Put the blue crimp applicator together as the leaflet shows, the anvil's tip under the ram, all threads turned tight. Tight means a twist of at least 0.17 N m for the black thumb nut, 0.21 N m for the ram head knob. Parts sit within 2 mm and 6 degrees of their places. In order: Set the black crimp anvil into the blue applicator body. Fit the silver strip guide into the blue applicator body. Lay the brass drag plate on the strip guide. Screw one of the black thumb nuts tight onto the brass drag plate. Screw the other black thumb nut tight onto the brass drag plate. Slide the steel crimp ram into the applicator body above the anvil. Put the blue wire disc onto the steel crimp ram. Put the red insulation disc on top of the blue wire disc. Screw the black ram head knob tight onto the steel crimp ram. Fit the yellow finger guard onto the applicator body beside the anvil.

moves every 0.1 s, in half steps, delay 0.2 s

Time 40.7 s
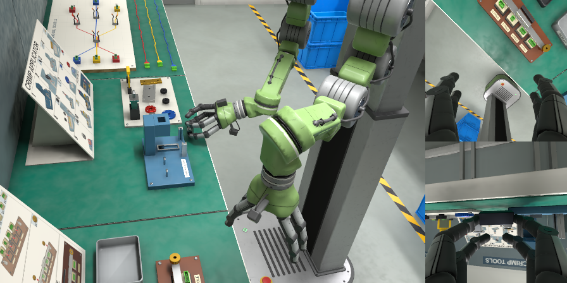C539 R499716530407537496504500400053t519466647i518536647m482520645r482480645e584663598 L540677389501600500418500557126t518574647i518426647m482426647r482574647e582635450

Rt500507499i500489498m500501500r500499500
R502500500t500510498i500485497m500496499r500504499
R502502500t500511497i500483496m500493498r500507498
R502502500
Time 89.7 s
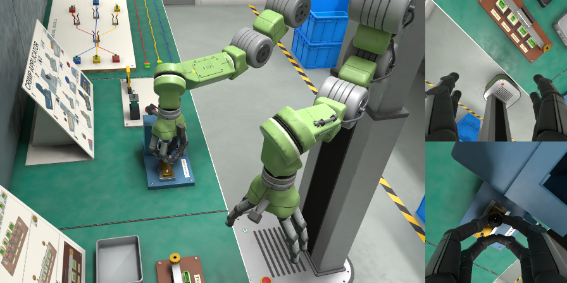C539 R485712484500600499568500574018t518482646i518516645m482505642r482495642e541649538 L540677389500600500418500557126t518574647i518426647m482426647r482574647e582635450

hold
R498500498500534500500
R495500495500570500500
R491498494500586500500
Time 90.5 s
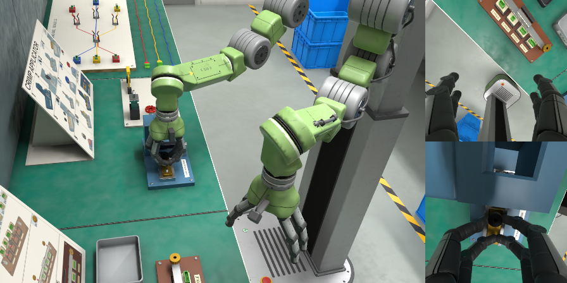C539 R483713483500600500596500529018t518482646i518516645m482505642r482495642e539650536 L540677389500600500418500557126t518574647i518426647m482426647r482574647e582635450

R502498502500500500500
hold
Rt501515494i499479491m500489494r500511494
Rt500505498i500492497m500496498r500504498
Rt500499500i500501500m500501500r500499500
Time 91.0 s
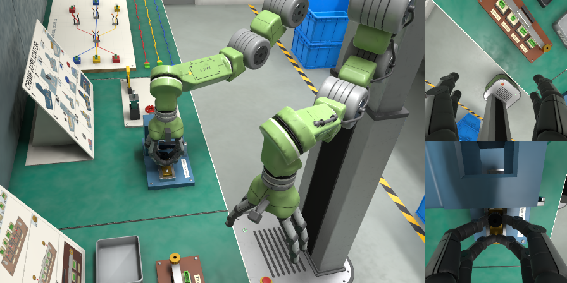C539 R482713483500600499598501520018t518482646i518516646m482505642r482495642e539650536 L540677389500600500418500557126t518574647i518426647m482426647r482574647e582635450

Rt500499500m500501500r500499500
R502500502t500499500i500501500m500501500r500499500
hold
R500498502498500500500
R484496497490500498500
R473494493484500497500
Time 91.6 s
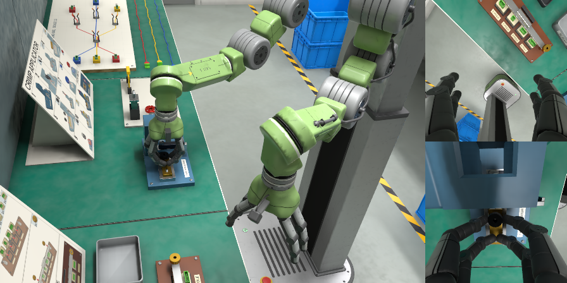C539 R482713483500600499598501520023t518480646i518518646m482507642r482492642e539650537 L540677389500600500418500557126t518574647i518426647m482426647r482574647e582635450

R484492479488500498500t500501500i500498499
R506496467t500502500i500491498
R531498477i500488497
R548500503m500501500r500499500
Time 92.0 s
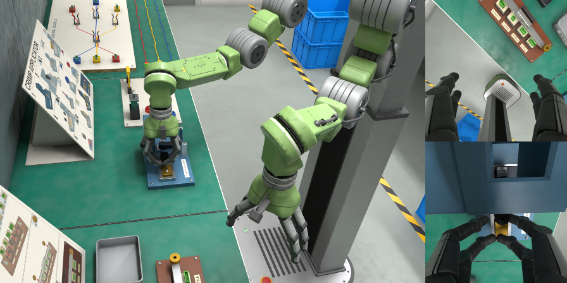C539 R480712481502600492598500520032t518480646i518528648m482507642r482492642e536649536 L541677389500600500418500557126t518574647i518426647m482426647r482574647e582635450

R537498530t500499500i500499500m500508502r500492502
R516498546i500503501m500510503r500490503
R494500552498500500500m500510503r500490503
R481504555
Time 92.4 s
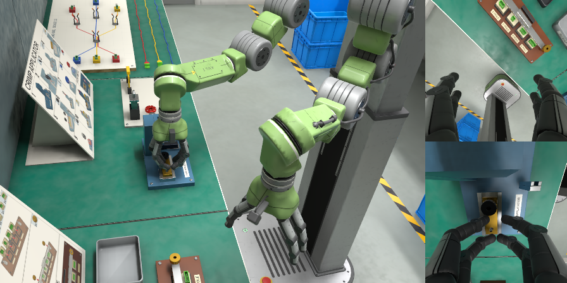C539 R486712479501600492598500520019t518481646i518517645m482509643r482491643e541652538 L540677389501600501418500557126t518574647i518426647m482426647r482574647e582635450

R466504538t502511498
R458500508t502511498
R466496475t501503500
R490498457t500499500m500501501r500499501
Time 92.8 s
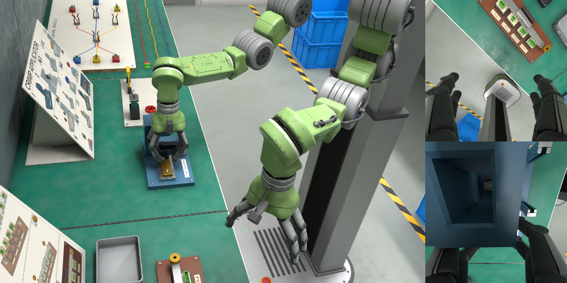C539 R483712488502600491598500521025t518478647i518520646m482518646r482481646e541653543 L540677389500600500418500557126t518574647i518426647m482426647r482574647e582635450

R508498449
R518496448i500492499
R534496472i500488498
R548500503
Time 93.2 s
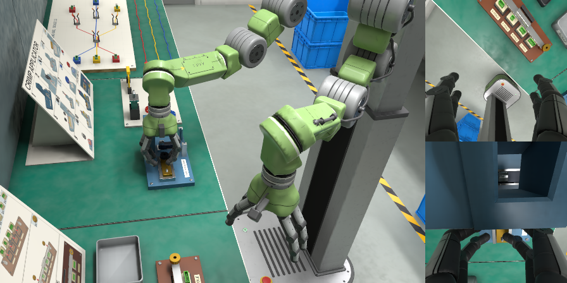C539 R479712481502600491598499520033t519480646i518530648m482520646r482480646e536649537 L540677390500600500418500557126t518574647i518426647m482426647r482574647e582635450

R537500532i500498500
R515498548i500501500m500501500
R494498552
R482504553
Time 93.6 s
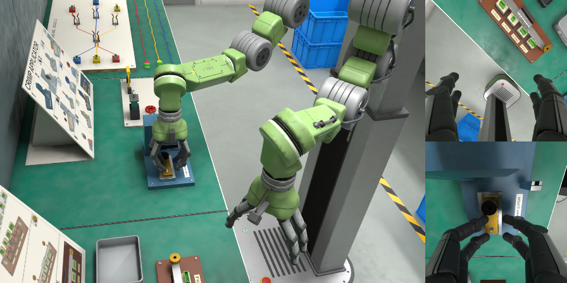C539 R486712479501600491598501520023t518480646i518519646m482520647r482480647e541652539 L540677389501600500418500557126t518574647i518426647m482426647r482574647e582635450

R469504535t502512498
R458500506t501510498
R466496475t500503499
R488498457t500499500
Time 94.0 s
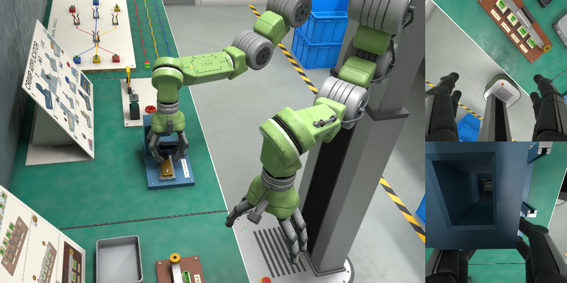C539 R483713488502600491598500520026t518478647i518520647m482521647r482480647e541653543 L540677389500600500418500557126t518574647i518426647m482426647r482574647e582635450

R508498449
R518494448i500491499
R534496474i500487497
R548500503i500493498
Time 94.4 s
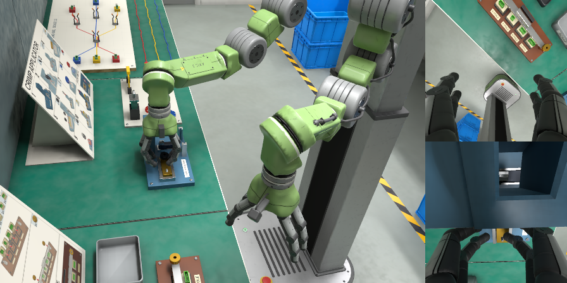C539 R479713481502600491598500520034t518481646i518530648m482521647r482480647e536649537 L540677389500600500418500557126t518574647i518426647m482426647r482574647e582635450

R539500532i500499499
R515496548i500502501
R494498554i500502501
R482504553
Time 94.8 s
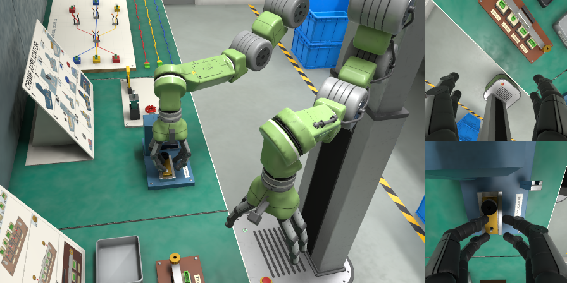C539 R486712479501600491598501520022t518480646i518518646m482521647r482480647e541652539 L540677389501600500418500557126t518574647i518426647m482426647r482574647e582635450

R469504535t502512497
R456500504t501511497
R466496475t500502499
R488498457t500499501
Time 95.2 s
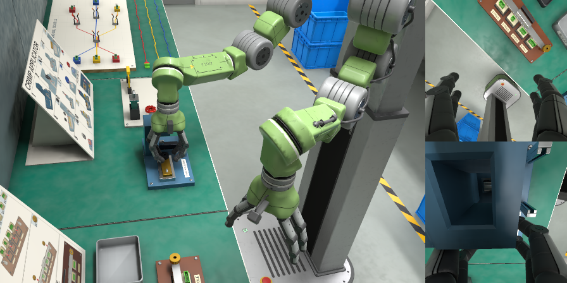C539 R483713488502600491598500520026t518479647i518520647m482521647r482480647e541653543 L540677389500600500418500557126t518574647i518426647m482426647r482574647e582635450

R508498449
R518494448t500498501i500491498
R534496474i500487497
R548500503
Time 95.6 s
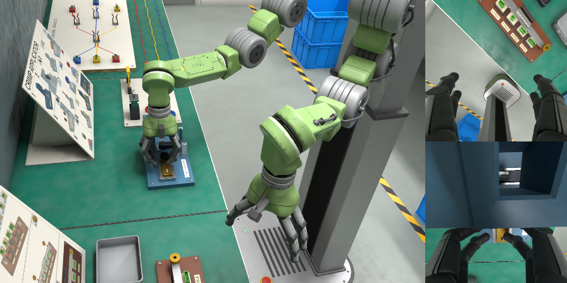C539 R479713481502600491598500520034t519480647i518530649m482521647r482480647e536649537 L540677389500600500418500557126t518574647i518426647m482426647r482574647e582635450

R539500532i500499500
R515498548
R494498554i500502501
R482502553t501506498
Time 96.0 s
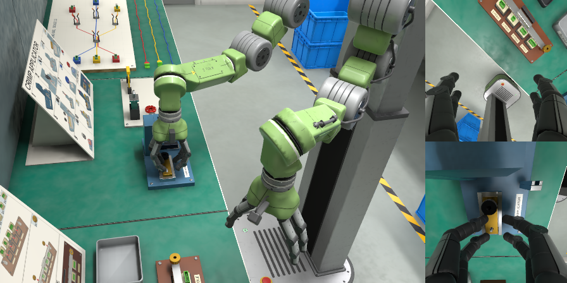C539 R486712479501600491598501520023t519479647i518518646m482521647r482480647e541652539 L540677389501600500418500557126t518574647i518426647m482426647r482574647e582635450

R469502533t502512497
R456500504t501511497
R466498475t500502500
R490498457
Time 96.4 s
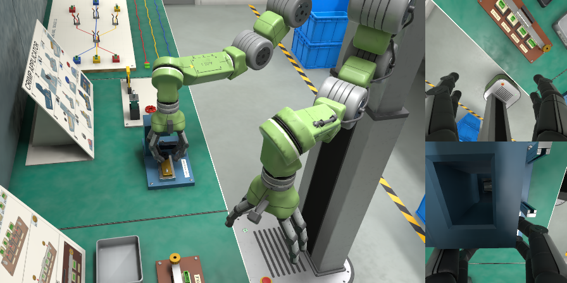C539 R483712488502600491598500520025t518479647i518520647m482521647r482480647e541653543 L540677389500600500418500557126t518574647i518426647m482426647r482574647e582635450

R510498449t500497501
R518494450i500491498
R534496474t500499500i500488497
R548500503
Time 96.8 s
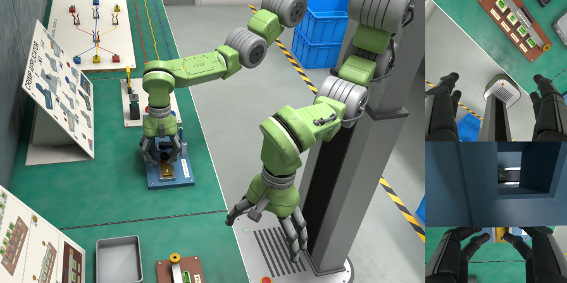C539 R479713481502600491598500520033t519481647i518530649m482521647r482480647e536649537 L540677389500600500418500557126t518574647i518426647m482426647r482574647e582635450

R537500532i500499500
R515498548
R494498552i500502501
R482504553
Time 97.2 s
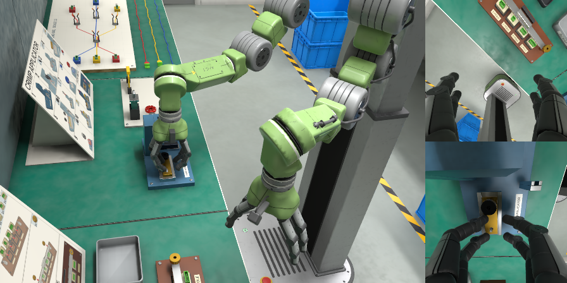C539 R486712479501600491598501520023t519480647i518519646m482521647r482480647e541652539 L540677389500600500418500557126t518574647i518426647m482426647r482574647e582635450

R469502535t502512497
R456500506t501511497
R466496475t500503499
R490498457t500499501
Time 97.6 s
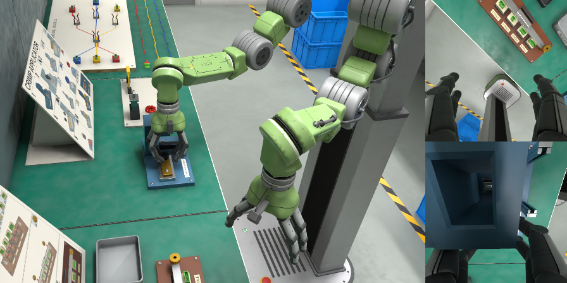C539 R483712488502600491598500520026t518478647i518520647m482521647r482480647e541653543 L540677389500600500418500557126t518574647i518426647m482426647r482574647e582635450

R510498449
R518496448t500498501i500491498
R534496474i500488497
R548498503
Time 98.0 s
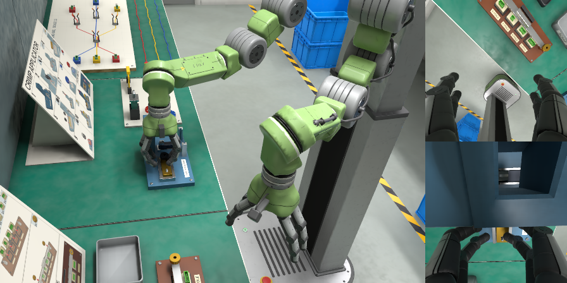C539 R479712481502600491598500520034t519480647i518530649m482521647r482480647e536649537 L540677389500600500418500557126t518574647i518426647m482426647r482574647e582635450

R537498532i500499500
R515498548
R494500554
R487506555i500501500
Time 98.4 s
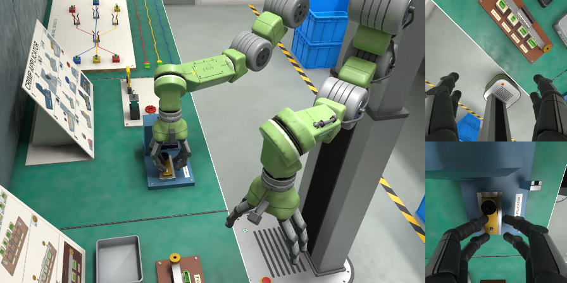C539 R486712479501600491598501520023t519480647i518519646m482521647r482480647e541652539 L540677389500600500418500557126t518574647i518426647m482426647r482574647e582635450

R494504540t502512497
Rt501511497
Rt500504499
Rt500499500
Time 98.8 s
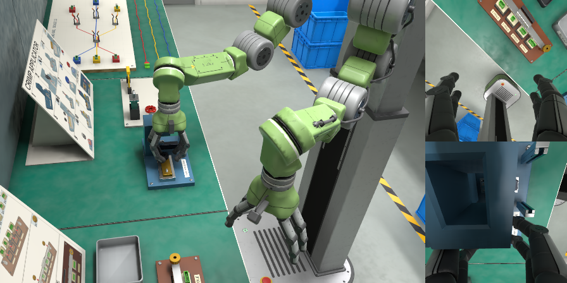C539 R484712488501600491598501520026t519478647i518520646m482521647r482480647e543654544 L540677389501600500418500557126t518574647i518426647m482426647r482574647e582635450

R498500502
R476500497i500502501
R457498490
R465496473
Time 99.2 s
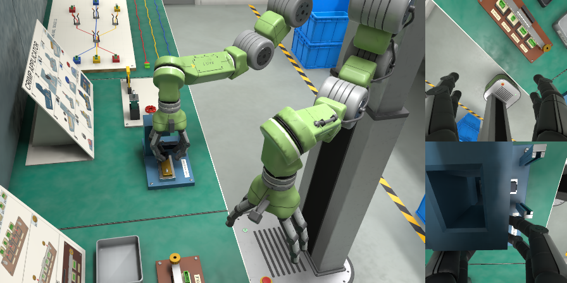C539 R484712488501600491598500520023t519481646i518520646m482521647r482480647e542654543 L540677389500600500418500557126t518574647i518426647m482426647r482574647e582635450

R490498459
R509498451i500497499
R518494450i500490498
R534496474i500487497
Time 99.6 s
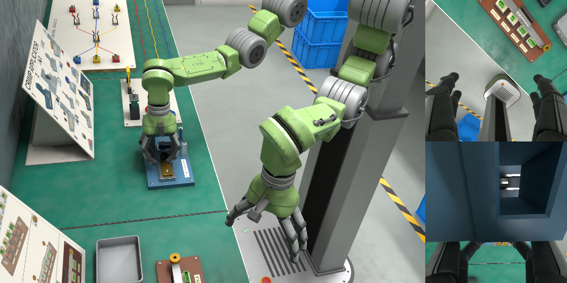C539 R478713484502600492598499520034t519480646i518529649m482521647r482480647e536650538 L540677389501600500418500557126t518574647i518426647m482426647r482574647e582635450

R548498503
R539500532i500499500
R515498548
R494498552
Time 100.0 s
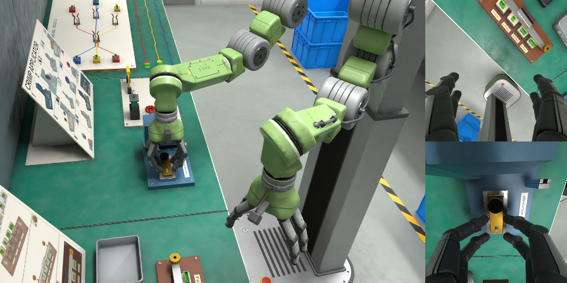C539 R485712477501600491598500520023t519480646i518519646m482521647r482480647e540651537 L540677389501600501418500557126t518574647i518426647m482426647r482574647e582635450

R481504555t501505499
R469504535t501512498i500501500
R458500504t501510498
R466496473t500502499
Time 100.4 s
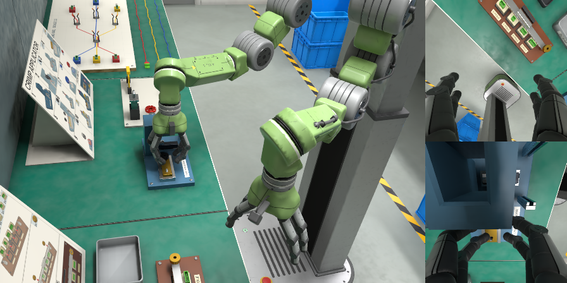C539 R484712486501600491598501521031t518473648i518520647m482521647r482480647e542653543 L540677389500600500418500557126t518574647i518426647m482426647r482574647e582635450

R488498457t500499500
R508498451
R518494450i500491498
R534496474i500487497
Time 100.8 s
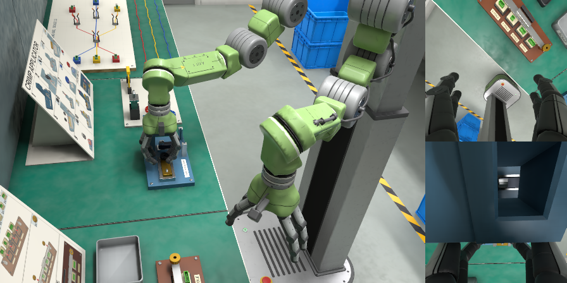C539 R479713484502600492598499520032t519481646i518529648m482521647r482480647e536650538 L540677390500600500418500557126t518574647i518426647m482426647r482574647e582635450

R548498503
R539500532i500499500
R515498548
R494500552i500502501
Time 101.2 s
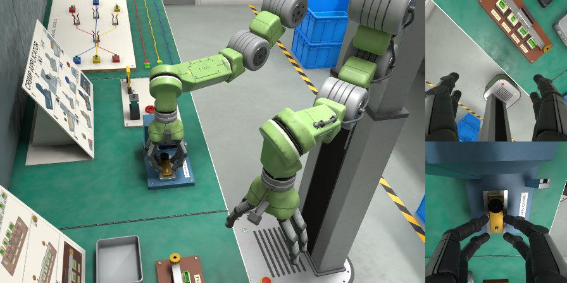C539 R485712477501600491598500520023t519480646i518519646m482521647r482480647e540651537 L540677389501600501418500557126t518574647i518426647m482426647r482574647e582635450

R481504555
R469504535t502511497
R458500506t501511497
R466496475t500503500
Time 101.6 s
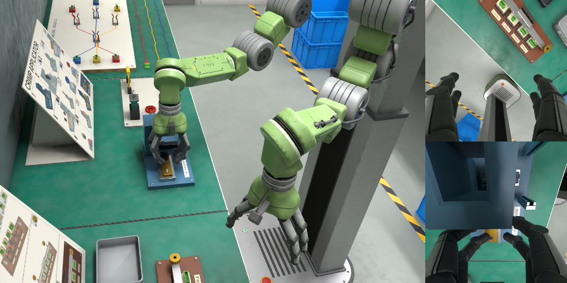C539 R484712486501600491598501521031t518473648i518520647m482521647r482480647e542653543 L540677389500600501418500557126t518574647i518426647m482426647r482574647e582635450

R488498457t500499501
R508498449
R518494448i500491498
R534496474i500487497
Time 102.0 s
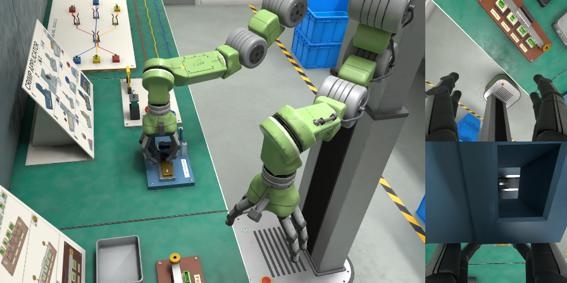C539 R478713484502600492598499520031t519481646i518528648m482521647r482480647e536650538 L540677390500600500418500557126t518574647i518426647m482426647r482574647e582635450

R548498503
R539500532i500499500
R515500548
R494500552i500502501
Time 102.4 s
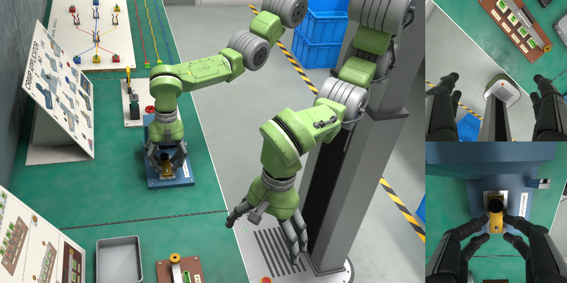C539 R485712477501600491598500520023t519480647i518519646m482521647r482480647e540651537 L540677389501600501418500557126t518574647i518426647m482426647r482574647e582635450

R483504556
R475504536t502512497
R466500508t501511497
R472496476t500503499
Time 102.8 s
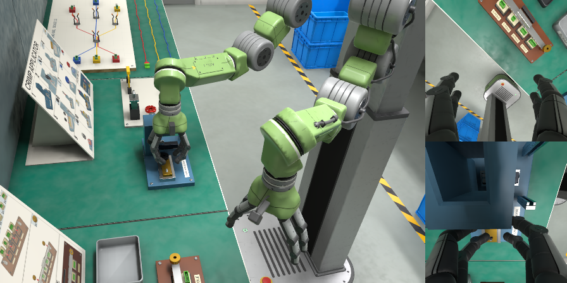C539 R484712486501600491598501521031t518472648i518520647m482521647r482480647e542654543 L540677389500600501418500557126t518574647i518426647m482426647r482574647e582635450

R488498457t500499500
R508498451
R519496453
R527498475i500492498
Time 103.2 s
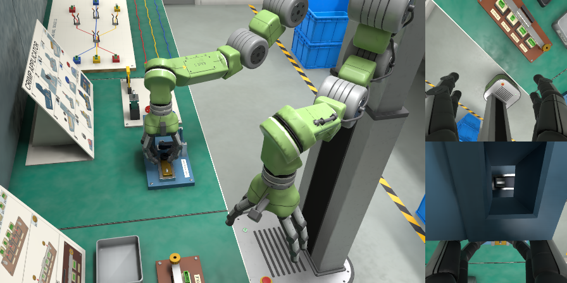C539 R480713484502600491598500520028t519482646i518526648m482521647r482480647e537651539 L540677389500600500418500557126t518574647i518426647m482426647r482574647e582635450

R531498500
R525498529i500499500
R513498547
R494500552
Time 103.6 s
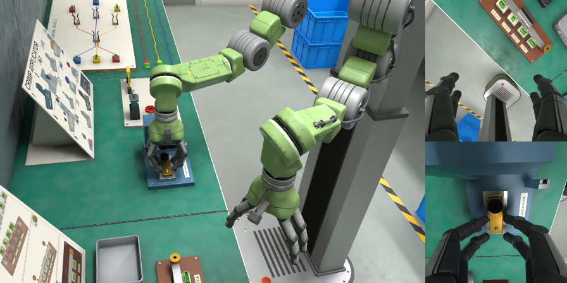C539 R484712477501600491598500520024t519480646i518520647m482521647r482480647e539651537 L540677389501600500418500557126t518574647i518426647m482426647r482574647e582635450

R482504552
R477506532t501508499
R472500507t500506499
R478498477t500501500
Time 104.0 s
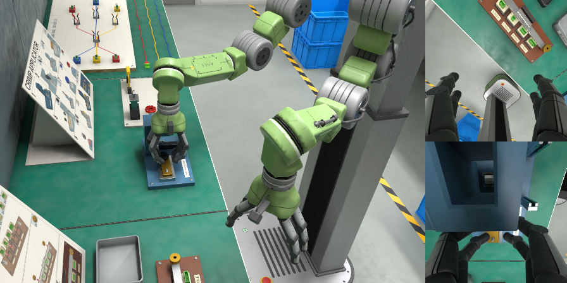C539 R484712486501600491598501521028t519476647i518520647m482521647r482480647e542653542 L540677389500600500418500557126t518574647i518426647m482426647r482574647e582635450

R490498459
R508498451t500498500
R521496453
R527498475i500491498
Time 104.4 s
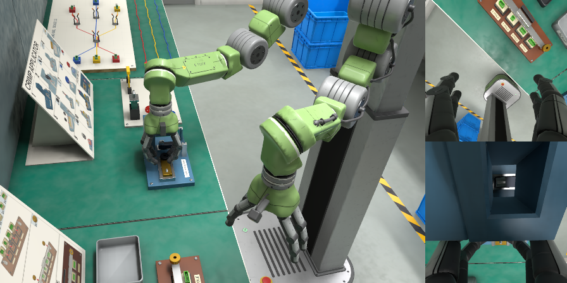C539 R479713484502600491598500520030t519481646i518526648m482521647r482480647e537651539 L540677389500600500418500557126t518574647i518426647m482426647r482574647e582635450

R531498500i500496499
R525498527i500499499
R513498547i500501500
R494498554
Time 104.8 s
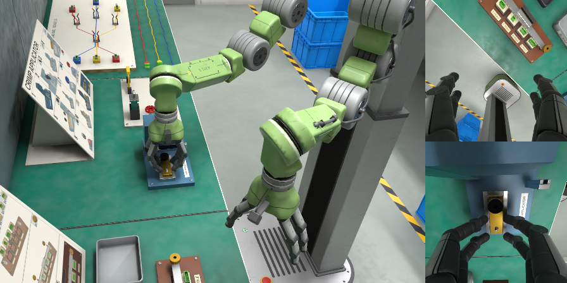C539 R484712477501600491598500520024t519479646i518520647m482521647r482480647e539651537 L540677389501600500418500557126t518574647i518426647m482426647r482574647e582635450

R482502552t501505499
R476506532t501509498
R473500505t500506499
R480498478t500501500
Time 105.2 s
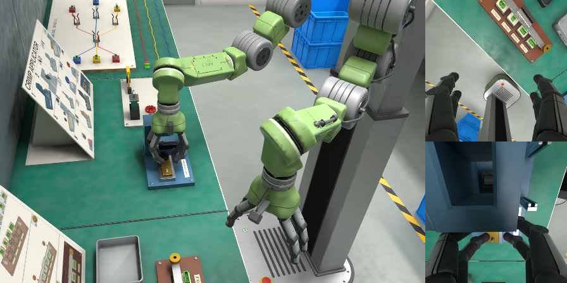C539 R484712486501600491598501521029t518476647i518520647m482521647r482480647e542653542 L540677389500600500418500557126t518574647i518426647m482426647r482574647e582635450

R491498464502494500500
R513502474509468504500
R530500492515442509500t500499500i500494499
R531502506511426506500i500492498
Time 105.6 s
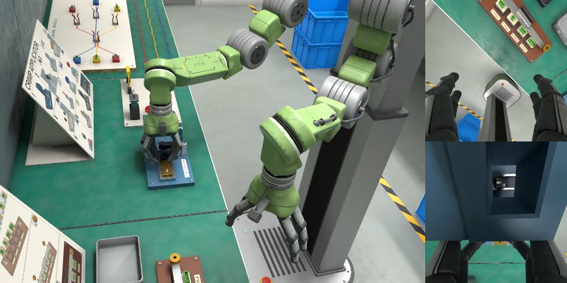C539 R480713484502600492598499522029t519481646i518526648m482521647r482480647e537651539 L540677389500600500418500557126t518574647i518426647m482426647r482574647e582635450

R520500510506428503500i500494499
R508500510500454500500i500499500
R503500507500482500500
hold
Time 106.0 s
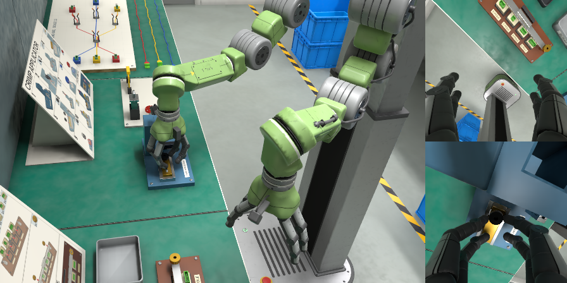C539 R484713483500600500577500563024t519480646i518520646m482521647r482480647e540650537 L540677389500600500418500557126t518574647i518426647m482426647r482574647e582635450

hold
R502498500t500503500i500497500m500497500r500503500
Rt500505500i500494500m500495500r500505500
Ri500498500r500505500
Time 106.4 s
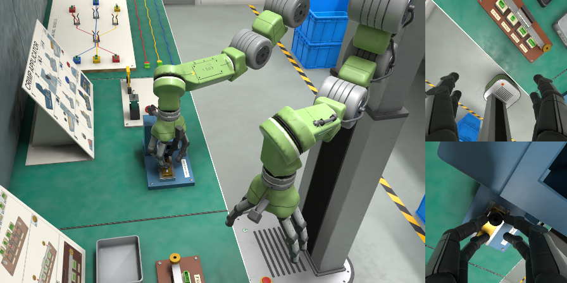C539 R484713484500600500572500569025t519480647i518520647m482521647r482480647e540650538 L540677389500600500418500557126t518574647i518426647m482426647r482574647e582635450

Rt500499500i500500499m500495500r500505500
Rm500495500r500505500
Rm500495500r500505500
Rm500495500r500505500
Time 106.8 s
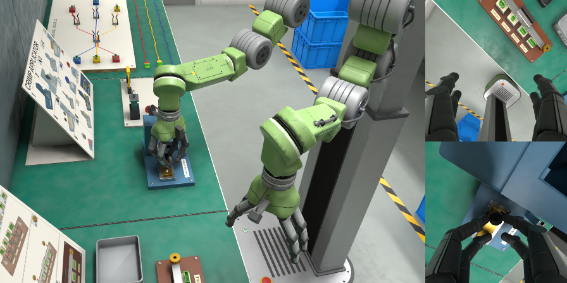C539 R484713484500600500572500569023t519481647i518520647m482516647r482485647e540650538 L540677389500600500418500557126t518574647i518426647m482426647r482574647e582635450

Rm500495500r500505500
Rm500495500r500505500
Rm500495500r500506500
Rt500506498i500493498m500493497r500507497
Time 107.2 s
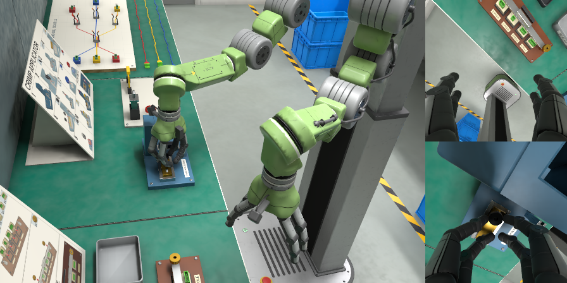C539 R485713484500600500572500569024t519480647i518520647m482510647r482490647e540650538 L540677389500600500418500557126t518574647i518426647m482426647r482574647e582635450

Rt500516493i500478491m500480488r500520488
Rt500526488i500465482m500468478r500532477
Rt500527486i500463479m500466475r500534475
Rm500466476
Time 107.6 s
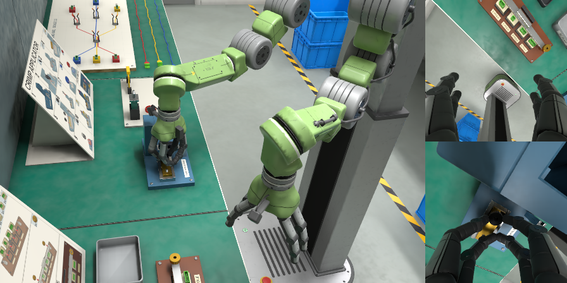C539 R485713484500600500572500569019t519482646i518518646m482506645r482495646e540650538 L540677389500600500418500557126t518574647i518426647m482426647r482574647e582635450

Rr500534476
R499498504t500526487i500463479
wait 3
R500498502500502500500
R498498502500516500500
R496498501500532502500
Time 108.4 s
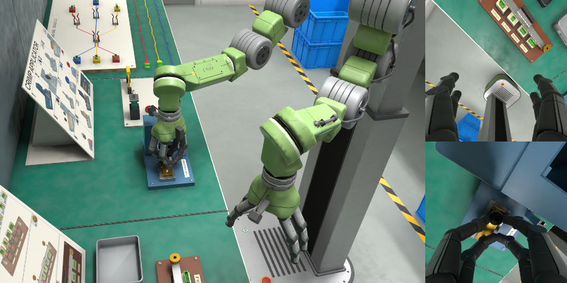C539 R485713484500600500572500569018t518483646i518517646m482505645r482496645e540650538 L540677389500600500418500557126t518574647i518426647m482426647r482574647e582635450

R496498499500540502500
R496498501500542500500
R496498501500542500500
R496498501500542500500
